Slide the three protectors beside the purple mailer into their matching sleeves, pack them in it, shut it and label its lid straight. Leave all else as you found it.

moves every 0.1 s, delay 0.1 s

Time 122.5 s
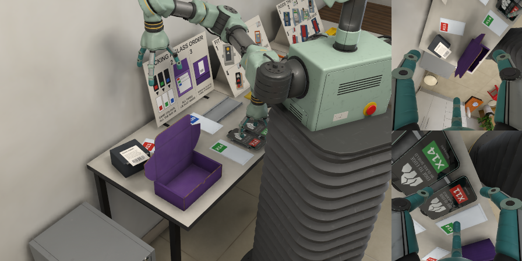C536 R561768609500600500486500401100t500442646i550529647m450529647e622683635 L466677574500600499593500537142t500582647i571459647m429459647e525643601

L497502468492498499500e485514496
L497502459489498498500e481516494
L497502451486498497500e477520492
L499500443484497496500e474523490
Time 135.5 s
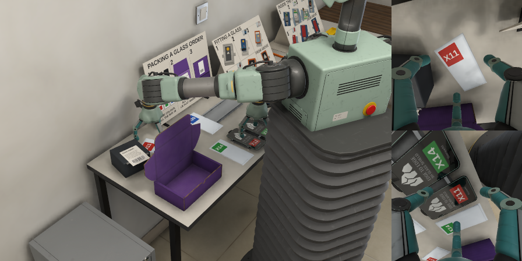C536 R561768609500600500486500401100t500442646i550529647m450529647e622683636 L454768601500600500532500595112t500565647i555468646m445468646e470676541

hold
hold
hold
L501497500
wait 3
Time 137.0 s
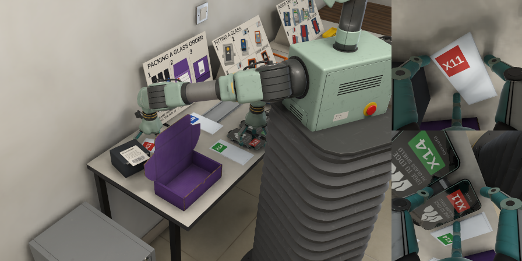C536 R561778608500600500487500401100t500442646i550529647m450529647e620690632 L453780600500600500531500595112t500565647i555468646m445468646e473683543

Li501500501
Rt500509500i493496500m507496500 Lt500490500i492505501m508505501
Rt500513500i490494500m510494500 Lt500487500i489507500m512507500
Ri490494500m510494500
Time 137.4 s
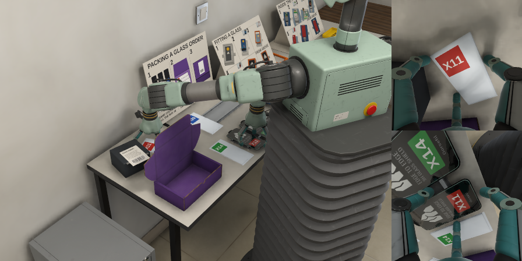C536 R561778608500600500487500401093t500446646i548527647m452527647e620690632 L453780600499600500531501595110t500562647i554468646m445468646e474683544

Ri490494500m510494500 Lt500503500i489507500m512507500
Rt500504500i496498500m499501500 Li500501500m511507500
R501500500t500504501i496498500 Lm511508501
Rt500501500i498499499m503498499 Lm506504501
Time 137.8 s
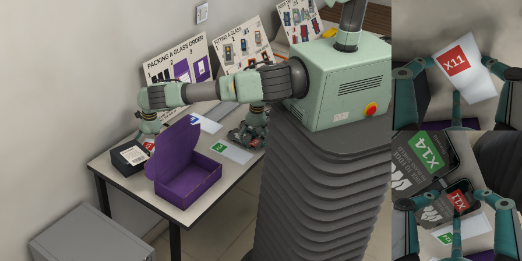C536 R561777608500600500487500401075t500454647i539522647m459524647e620690632 L453780600500600500531500595097t500561646i549472646m454473646e473683543

Rt500504500i494496499m509495499 Lt500494500i491505500m506504500
Rt500507498i490494498m514492498 Lt500487500i484509499m512508499
Rt500508498i489494498m513492498 Lt500483500i479512498m517511498
R501499500 L502501499
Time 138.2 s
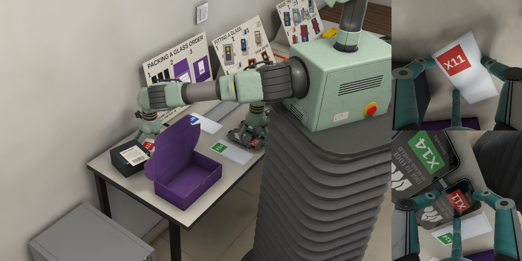C536 R561777608500600500487500401073t500455647i538521646m460524646e620690632 L453780600500600500531500595088t500557646i543474646m458474646e474683543

R501496500 L502498499
R501488500 L502490499i491509499
R501476500 L502478499
R501472499 L502473499i495508499
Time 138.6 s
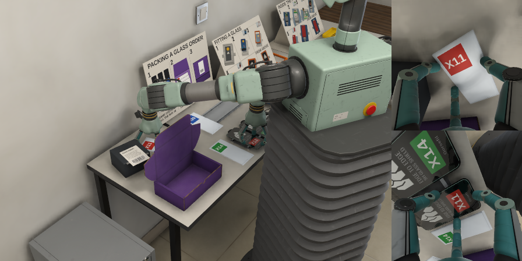C536 R560776609500600500487500401073t500455646i537521646m460524646e620689632 L454779600500600500532500595078t500558646i534475645m467475646e473683543

R502480498 L502479498
hold
L502496499
hold
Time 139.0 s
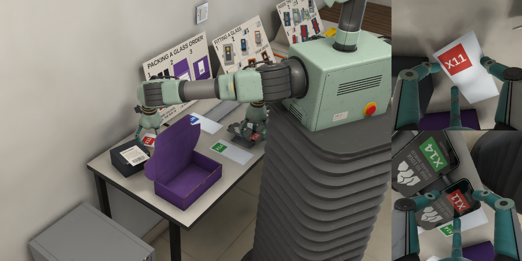C536 R561770608500600500487500401073t500455646i537521646m460524646e621685634 L454773599500600500531500595078t500558646i534475646m467475646e471679540

hold
hold
R502498499
R502497498
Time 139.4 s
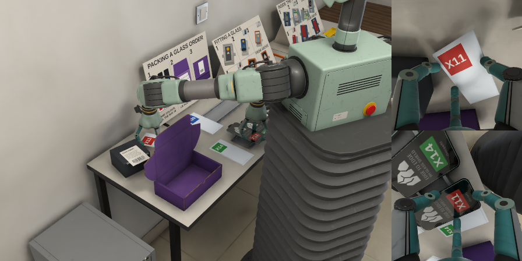C536 R560770609500600500487500401073t500455646i537521646m460524646e620685634 L454773600500600500531500595078t500558646i534475646m467475646e471679541

hold
R502498499
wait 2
R505479504500489500500 L521487501500493500500
R508459509500479500500 L541475503500486500500
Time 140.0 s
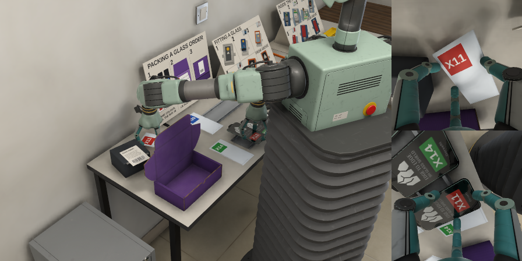C536 R561769608500600500487500401073t500455646i537521646m460524646e621684635 L454773600500600500531500595078t500558646i534475646m467475646e471679541

R510444513500471500500 L557465505500481500500
R512445512499469500500 L561463505500479500500
R509451510499468500500 L562464505500477500500
R504460508499469500500 L561464504500476500500
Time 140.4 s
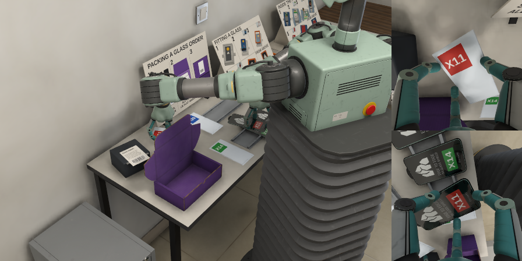C536 R563755612500600500515500401073t500455646i537521646m460524646e623671639 L469764602500600500514500599078t500558646i534475646m467475646e469674538

R489479501500478499500 L561464500500477500500
R476498494 L557466495499478499500
R476507492 L540476494499485499500
L521487495
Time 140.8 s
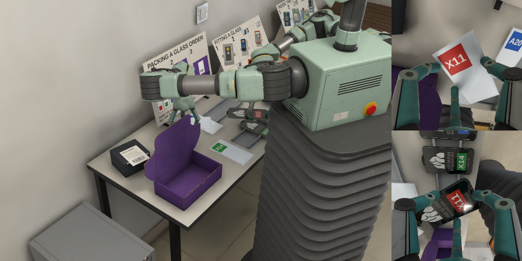C536 R561746613501600500542499409073t500455646i537521646m460524646e621662640 L489752603499600500487499599078t500558646i534475646m467475646e469670539

R497501498500500501500
L503498499500499500500
L502498500
L502498500500500500500
